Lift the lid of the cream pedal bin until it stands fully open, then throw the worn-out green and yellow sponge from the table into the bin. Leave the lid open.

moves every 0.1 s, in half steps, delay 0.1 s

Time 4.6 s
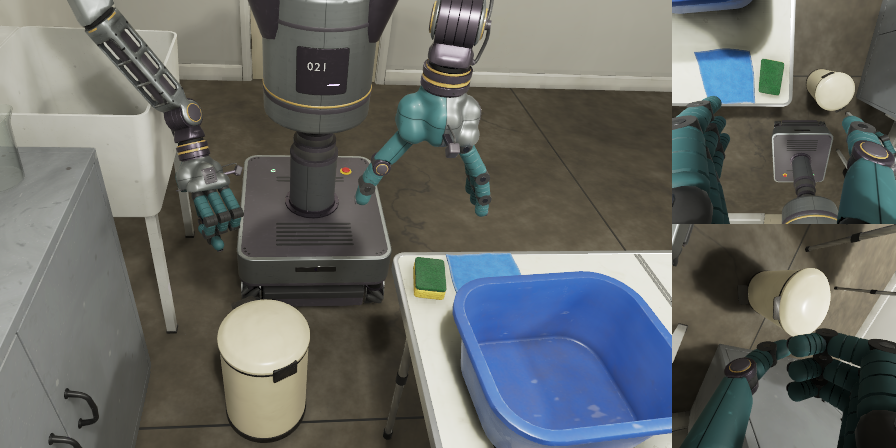C540 R435749525528584453551446434000t500500731i537518673m500518673r463518673e359578566 L553658466501600501400501493201t500620732i537383734m500383734r463383734e569502553

R502496501
R508494503 L499496502
R514490504
R515488502
R511490502
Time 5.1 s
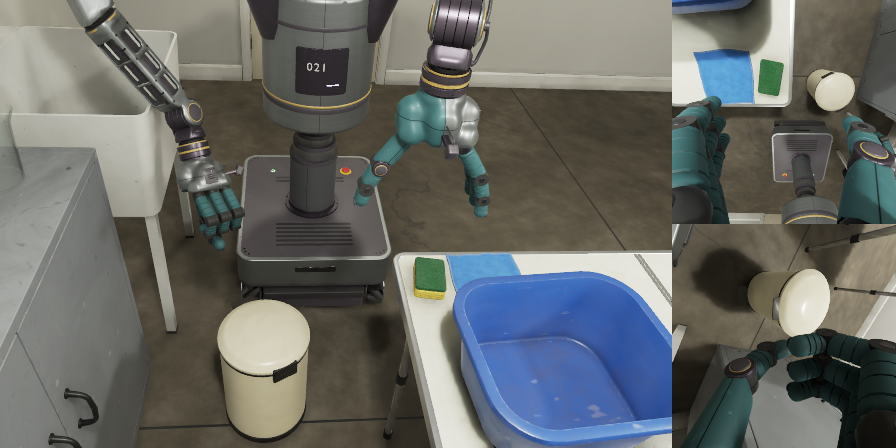C540 R437748524527584452551445434000t500500731i537518673m500518673r463518673e360577564 L552658466501600501400501492201t500620732i537383734m500383734r463383734e569501553

hold
R502496501
hold
hold
R502498501
R503504502500502500500
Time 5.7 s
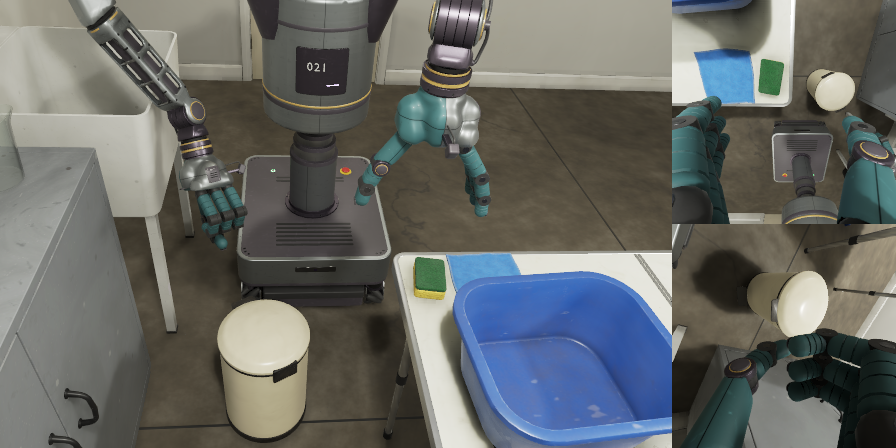C540 R437748525527584453551446434000t500500731i537518673m500518673r463518673e361577564 L552658466501600501400501492201t500620732i537383734m500383734r463383734e569501553

R508512505503506499500e518514483
R512522507504510498500e533524471
R516532508504514498500e540528464
R517540511506516499500e550536458
R519546515506518499500e563538450
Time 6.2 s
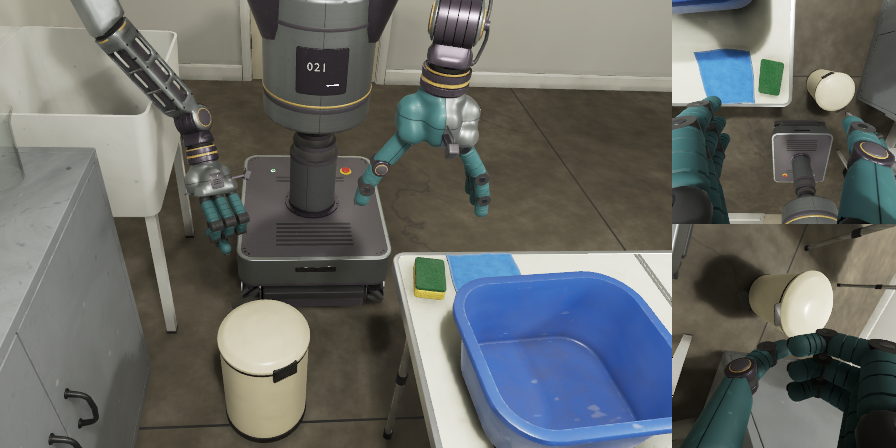C540 R441757526524585453542447426000t500500731i537518673m500518673r463518673e368584558 L552658466501600501400501492201t500620732i537383734m500383734r463383734e569501553

R520550517506518499500e576540444
R519552519504520500500e586546443
R519552519503520502500e595548444
R514552519503520502500e603550447
R511550516502520501500e608546450
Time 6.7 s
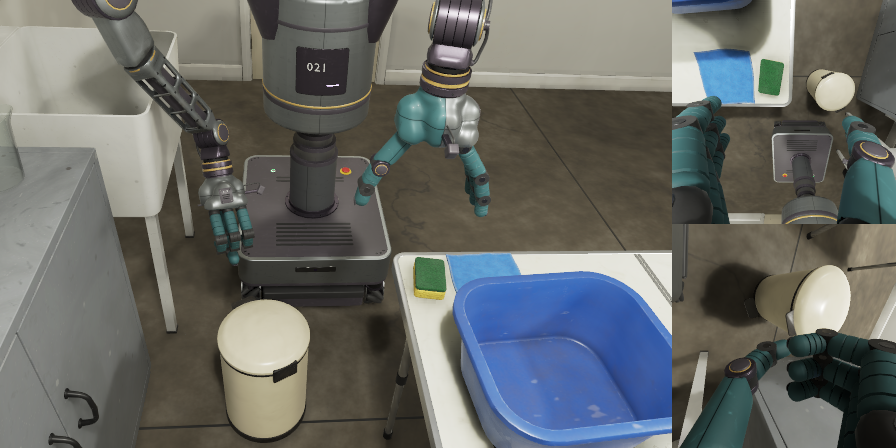C540 R444772531517586451527448419000t500500731i537518673m500518673r463518673e387596546 L552658466501600501400501492201t500620732i537383734m500383734r463383734e569501553

R509544513499518502500e609544455
R507538511498516503500e607540461
R506532509498514503500e603538468
R504526505496514502500e596534476
R503520499494512501500e587530482
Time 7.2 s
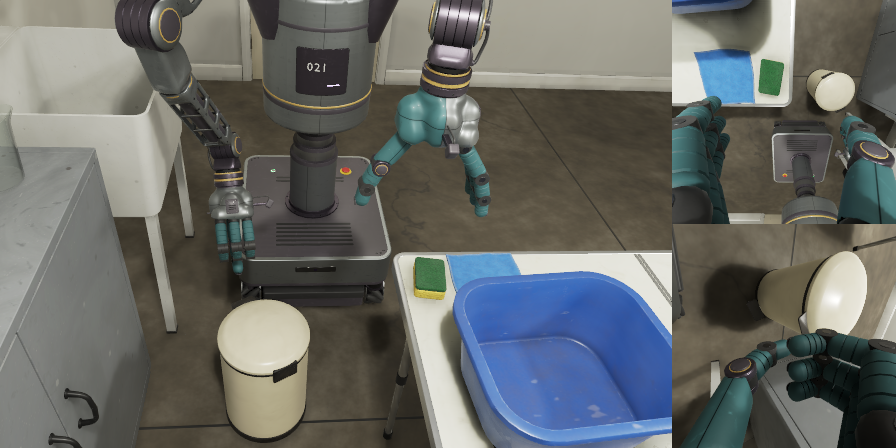C540 R445782533511584447515446417000t500500731i537518673m500518673r463518673e411607538 L552658466501600501400501492201t500620732i537383734m500383734r463383734e569501553

R503514499493508503500e577526487
R503510499494506501500e565522491
R503506499e549514493
R501502498499502502500e531508496
R501498498499502502500e518504497
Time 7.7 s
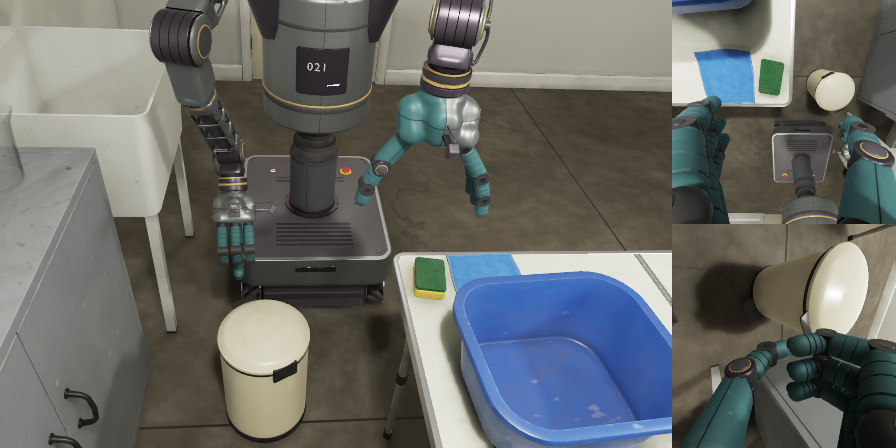C540 R446784532509582444512443419000t500500731i537518673m500518673r463518673e425612536 L553658466501600501400501492201t500620732i537383734m500383734r463383734e569501553

R500496500e510502499
Re503500499
hold
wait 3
R500494500
hold
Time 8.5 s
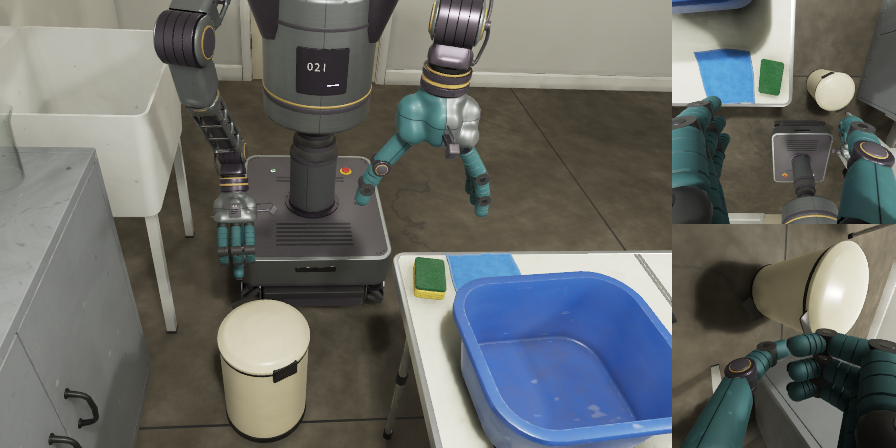C540 R446784532509582443512443419000t500500731i537518673m500518673r463518673e426612536 L553658466501600501400501492201t500620732i537383734m500383734r463383734e569501553

hold
R501496503
hold
R498502499
R494522487
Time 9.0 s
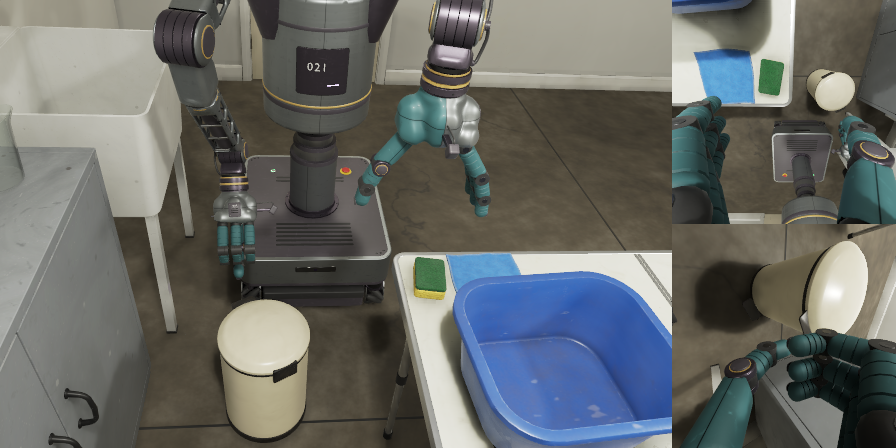C540 R446784532509582443512443419000t500500731i537518673m500518673r463518673e426612536 L553658466501600501400501492201t500620732i537383734m500383734r463383734e569501553

R491544473
R496558455
R504558446
R514540445
R520518453
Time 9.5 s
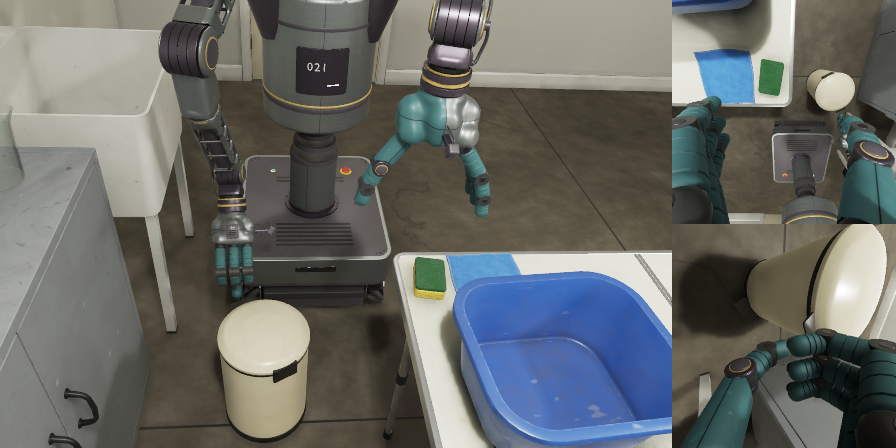C540 R446798519509582443512442419000t500500731i537518673m500518673r463518673e427620539 L552658466501600501400501492201t500620732i537383734m500383734r463383734e569501553

R522502462
R520498472
R513490482
R508482491
R503474495
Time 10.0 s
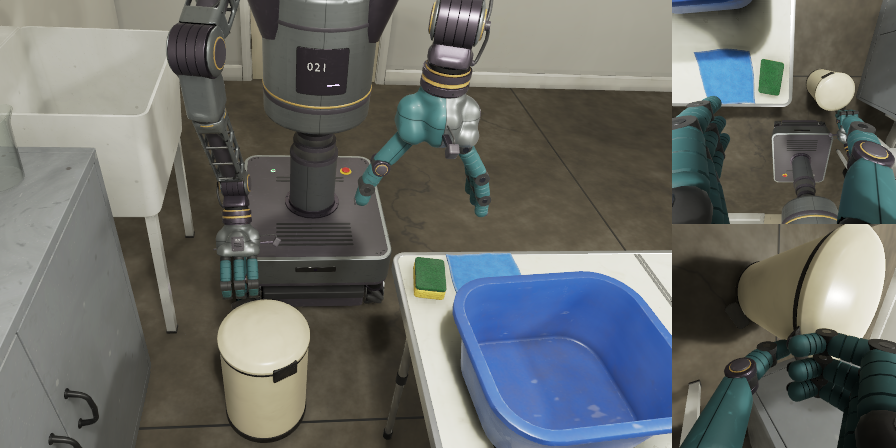C540 R450798513509582444512443419000t500500731i537518673m500518673r463518673e431618538 L553658466501600501400501492201t500620732i537383734m500383734r463383734e569501553

R501470498
R501462498
R504452498t500501500
R505436492
R510422485497498501500t500501500
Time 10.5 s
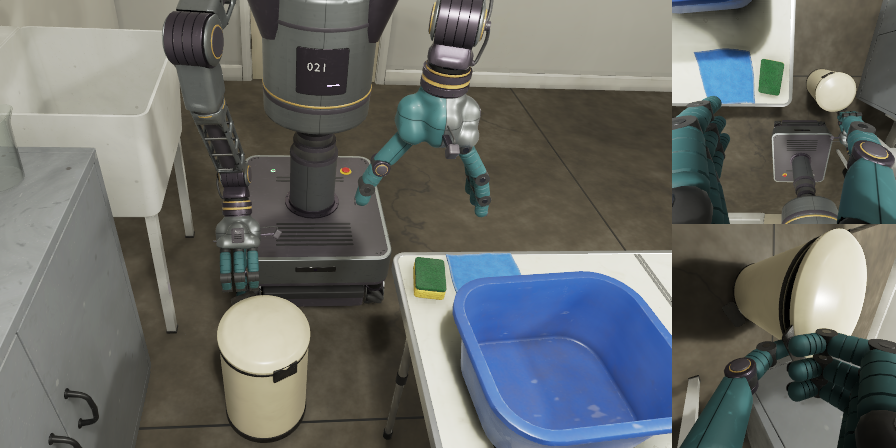C540 R451785512508582443512443419000t500499732i537518673m500518673r463518673e431608533 L553658466501600501400501492201t500620732i537383734m500383734r463383734e569501553

R515408476496498500500
R520398468494496498500t500502500
R525396461494496498500
R529398454492496497500t500503499
R532402449492496497500
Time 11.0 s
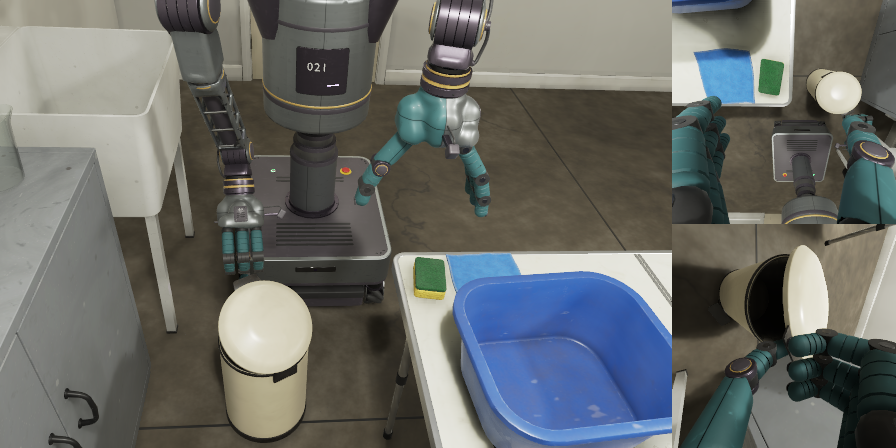C540 R456761504511580440514439422000t500499733i537518673m500518673r463518673e432585527 L552658466501600501400501492201t500620732i537383734m500383734r463383734e569501553

R536406443492496497500
R541412436491496499500t500503498
R545420429491496499500
R549428422491496499500
R551436419492496497500
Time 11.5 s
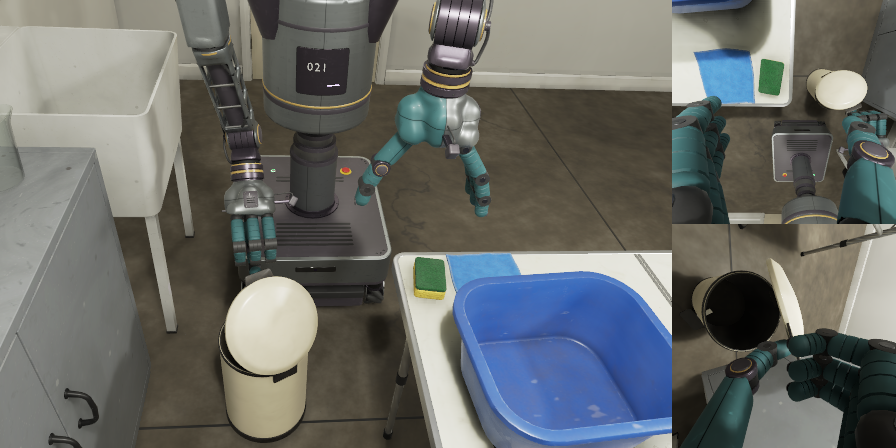C540 R468738484514575436516434427000t500501731i537518673m500518673r463518673e438565525 L553658466501600501400501492201t500620732i537383734m500383734r463383734e569501553

R555446417492496497500
R555454417492496497500
R553466420494496498500
R549474427494496498500t500501500
R537484441
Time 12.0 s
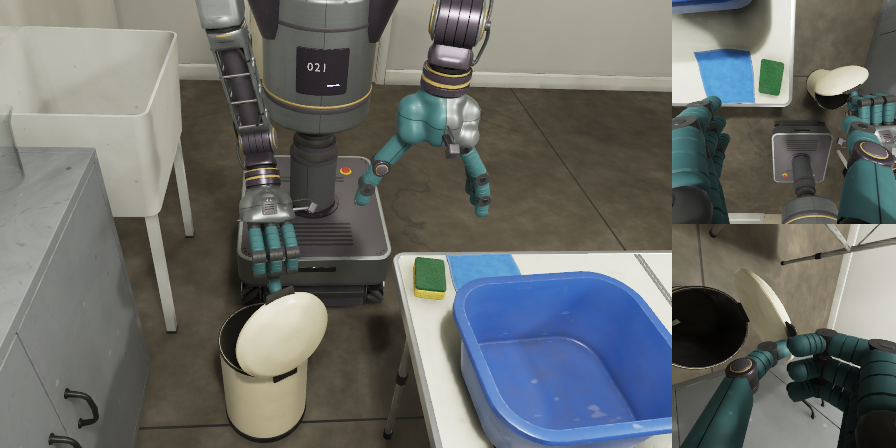C540 R482730463517572433517430430000t500501731i537518673m500518673r463518673e446557525 L553658466501600501400501492201t500620732i537383734m500383734r463383734e569501553

R528490456496498500500t500499500
R519494470
R513494480
R508496491t500499501
hold
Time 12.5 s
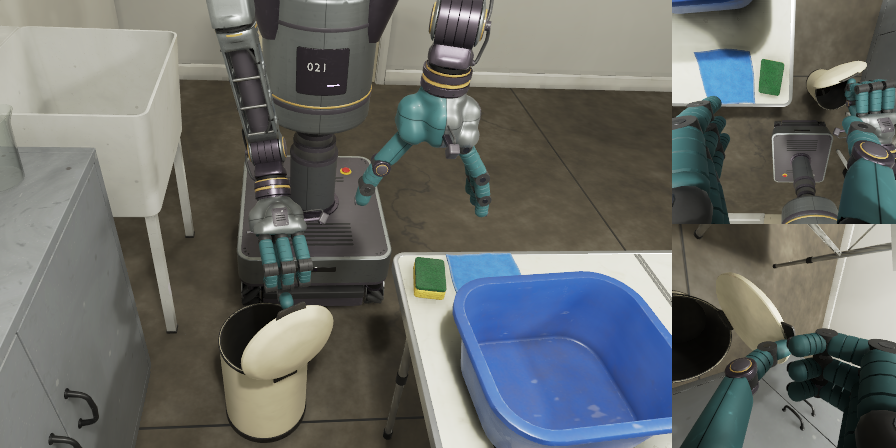C540 R486729456517571432518430431000t500501731i537518673m500518673r463518673e449558525 L553658466501600501400501492201t500620732i537383734m500383734r463383734e569501553

hold
hold
R483490515 L507506493500502500500t500496500i500504500m500504500r500504500
R462478530 L515516484498504499500t500491500i500509500m500509500r500509500
R441464545 L521528478499508497500t500488500i500512500m500512500r500512500
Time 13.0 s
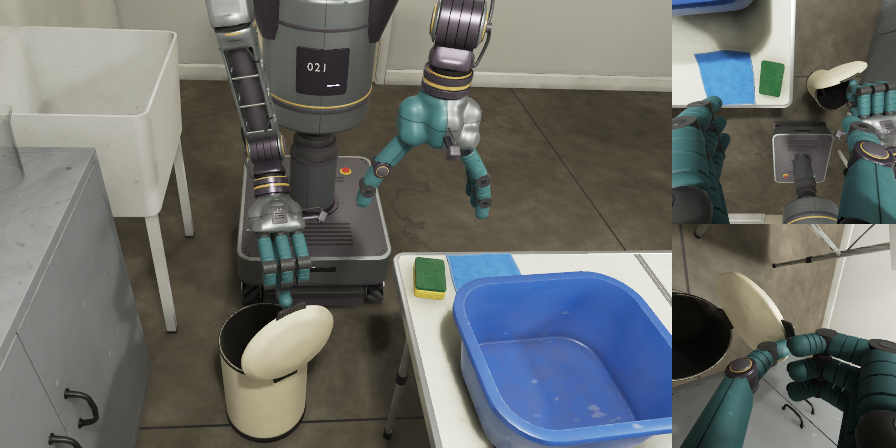C540 R483727459517571432518430431000t500500732i537518673m500518673r463518673e447556525 L554660464501600501400501494198t500615732i537388735m500388735r463388735e569504552

R430450550 L523534474498510496500t500490500i500511500m500511500r500511500
R426440553 L524546473498510496500t500492500i500511500m500511500r500511500
R427434551 L527552472498510496500t500494500i500511500m500511500r500511500
R430428548 L523558474498510496500t500494500i500511500m500511500r500511500
R429426545 L519556477496510495500t500493500i500511500m500511500r500511500
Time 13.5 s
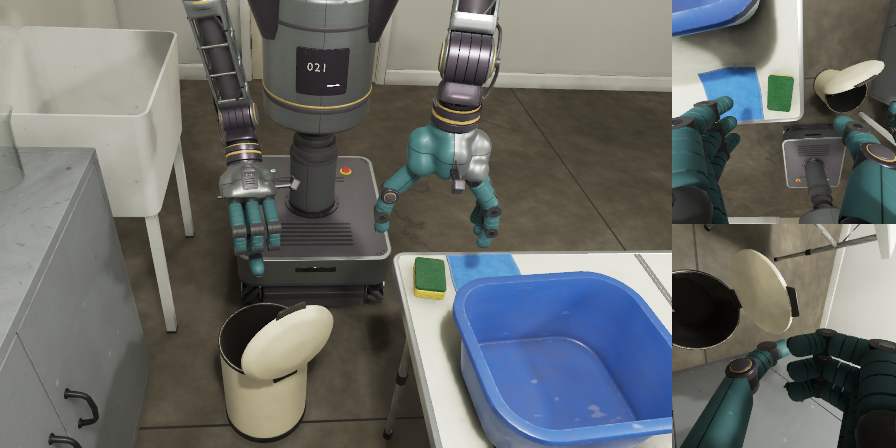C540 R463710473518571432518429432000t500500732i537518673m500518673r463518673e431540529 L561675456504600502400504505164t500601733i537408735m500408735r463408735e570517545

R430424543 L515550484496508495500t500492500i500511500m500511500r500511500
R431420542 L511542490496508495500t500491500i500511500m500511500r500511500
R432418540 L508532495495506497500t500491499i500511500m500511500r500511500
R432418537 L504520498t500491499i500511500m500511500r500511500
R432418533 L502508501497502498500t500491499i500512500m500512500r500512500
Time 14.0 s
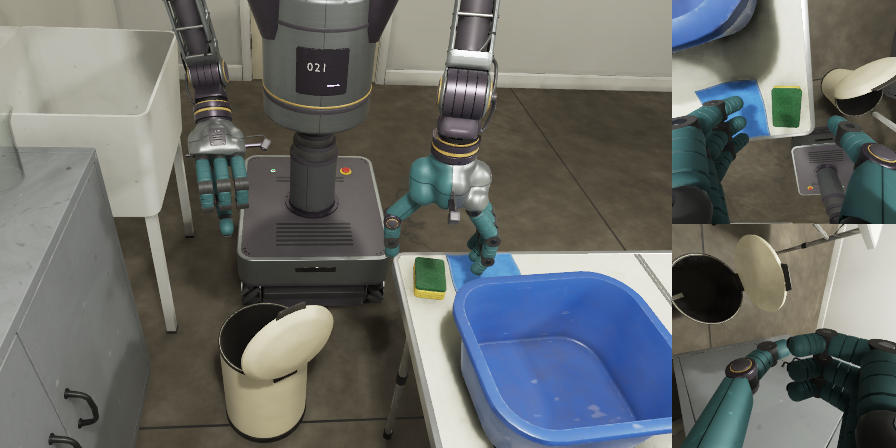C540 R445689483517571432518429431000t500500732i537518673m500518673r463518673e416519539 L564684453506600500401506510134t500588732i537425735m500425735r463425735e569526541

R431416530 Lt500490500i500512500m500512500r500512500
R432420525e457426560 Lt500489500i500512500m500512500r500512500
R437426521e463434559 Lt500489500i500512500m500512500r500512500
R453444515e467450548 Lt500489500i500511500m500511500r500511500
R466460509 Lt500489500i500505500m500505500r500505500
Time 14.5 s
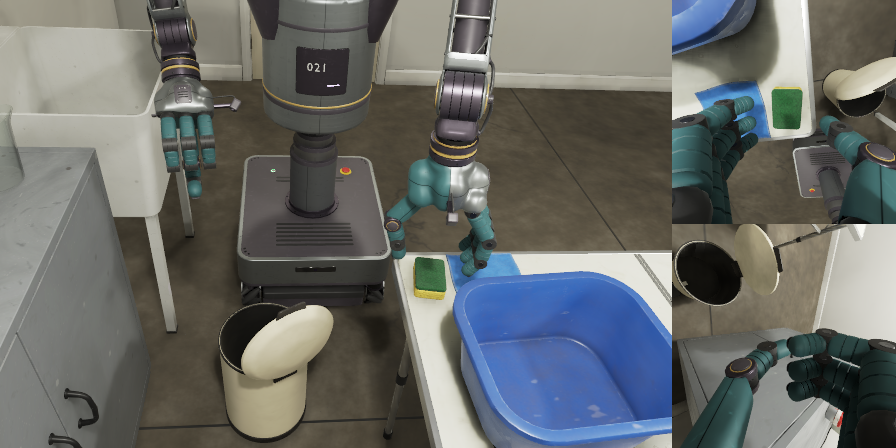C540 R431672488518571432518429431000t500500732i537518673m500518673r463518673e405500555 L563684454507600499401507510105t500575732i537442735m500442735r463442735e568526541

R482480505 Lt500489500i500504500m500504500r500504500
R495490504 Lt500488500
L502496501t500495500i500501500m500501500r500501500
Lt500494499i500504499m500504499r500504499
Lt500498500i500501500m500501500r500501500
